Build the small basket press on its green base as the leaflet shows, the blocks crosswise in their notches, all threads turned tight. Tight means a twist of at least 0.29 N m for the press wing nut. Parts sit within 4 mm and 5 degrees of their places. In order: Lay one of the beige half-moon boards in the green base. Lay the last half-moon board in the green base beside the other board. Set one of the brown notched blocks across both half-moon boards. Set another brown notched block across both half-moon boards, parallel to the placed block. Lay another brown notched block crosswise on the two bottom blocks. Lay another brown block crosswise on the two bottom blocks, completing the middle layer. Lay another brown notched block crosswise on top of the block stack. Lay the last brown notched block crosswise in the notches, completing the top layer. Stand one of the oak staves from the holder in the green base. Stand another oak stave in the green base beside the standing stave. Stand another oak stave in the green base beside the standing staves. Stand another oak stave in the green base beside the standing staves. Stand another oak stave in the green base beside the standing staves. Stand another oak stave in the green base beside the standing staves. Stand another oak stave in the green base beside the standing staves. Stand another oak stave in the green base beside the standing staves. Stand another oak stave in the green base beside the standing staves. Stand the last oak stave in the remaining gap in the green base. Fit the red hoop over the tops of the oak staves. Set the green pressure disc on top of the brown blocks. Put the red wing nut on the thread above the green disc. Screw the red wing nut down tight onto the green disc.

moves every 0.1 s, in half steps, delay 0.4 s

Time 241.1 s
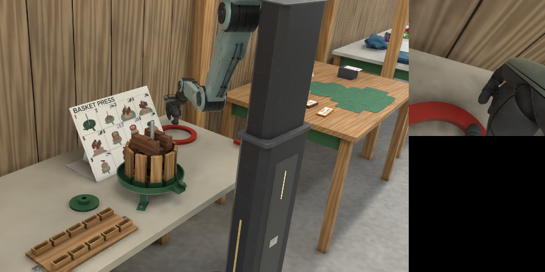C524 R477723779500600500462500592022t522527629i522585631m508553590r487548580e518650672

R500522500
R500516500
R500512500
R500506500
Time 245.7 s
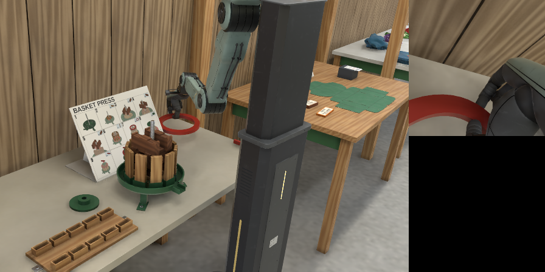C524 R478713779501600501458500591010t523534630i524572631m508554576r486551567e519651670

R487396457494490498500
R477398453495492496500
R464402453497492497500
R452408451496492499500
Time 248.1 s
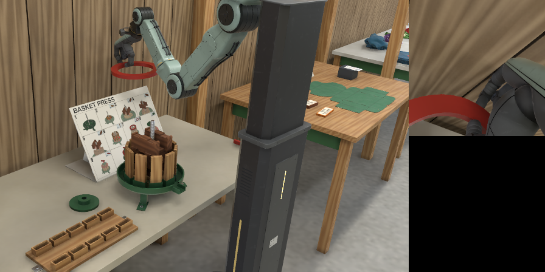C524 R424645742506600497433506574010t523534630i524572631m508554576r486551567e489639675

B463499524
R502494494 B456499528
B450499531
R501498498 B446498534
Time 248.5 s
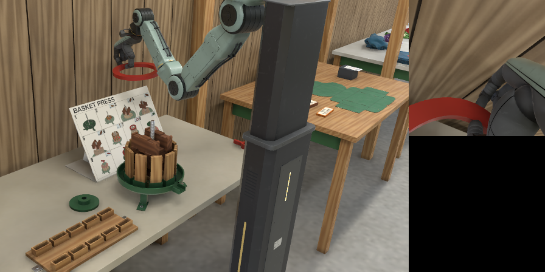C524 R424646737506600496432507573009t521535630i524572631m508554576r486551567e491639671

B443498536
B441498535
B441498534
B444498534
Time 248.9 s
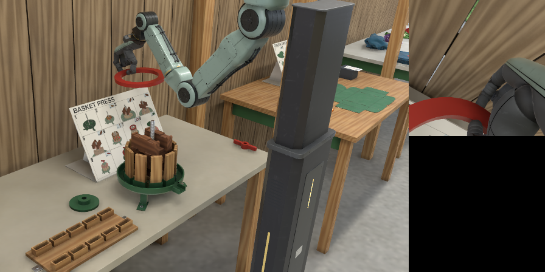C524 R430645711506600497425507566009t521535630i524572631m508554576r486551567e501639654

B448498531
B453499528
B459499524
B467499520
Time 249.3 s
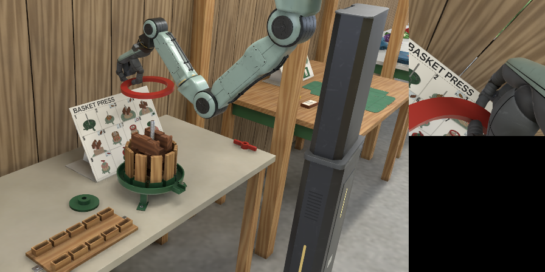C524 R440645680506600498419506558009t521535630i524572631m508554576r486551567e516639632

B476499514
R497500503 B485500508
hold
hold
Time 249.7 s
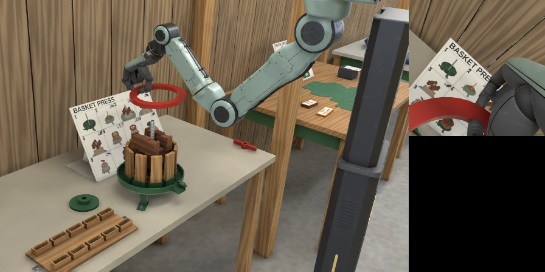C524 R449645658506600499414506550009t521535630i524572631m508554576r486551567e531639615

hold
hold
hold
R503496500
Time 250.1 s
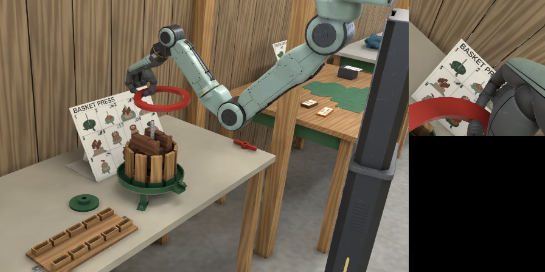C524 R453645653506600499413506549009t521535630i524572631m508554576r486551567e536639610

hold
hold
hold
hold
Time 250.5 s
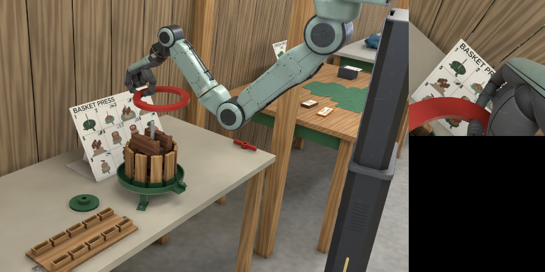C524 R452645653506600499413506549009t521535630i524572631m508554576r486551567e536639610

R495528485
R487554475
R490540481
hold
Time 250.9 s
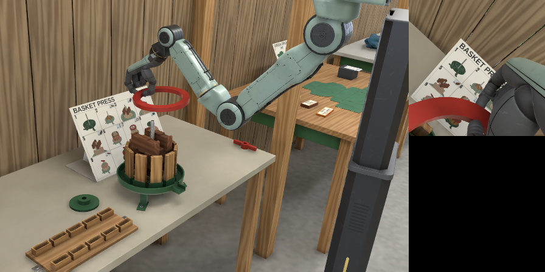C524 R452645653507600499413506549009t521535630i524572631m508554576r486551567e536639610

R500498500
hold
hold
hold
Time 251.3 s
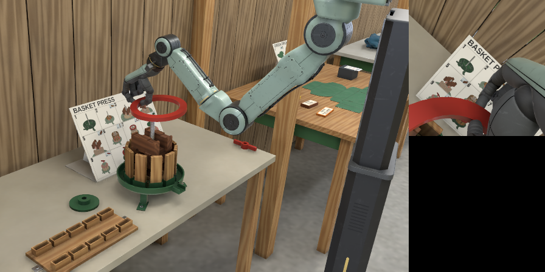C524 R450653650507600499413507549009t521535630i524572631m508554576r486551567e538642607

hold
R501496498
R501496498
Rt504522487i505478487
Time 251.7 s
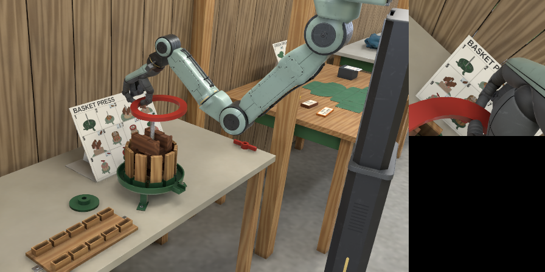C524 R450653650507600499413506549009t521535630i524572631m508554576r486551567e538642607

hold
hold
R495530488
R491560474
